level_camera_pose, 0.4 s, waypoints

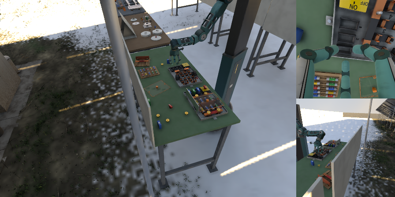R 177 945 1481, 3 100 -2, -9 -2 -100, 35, tips 0 -26 153, 23 13 152, -23 13 153. Base. Camera 1890, -6 69 72, 100 9 0
R544736620503600498491498400035t500500500i500500500m500500500 B500500500

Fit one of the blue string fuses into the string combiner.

R544737620504600498491498400035 B616513628
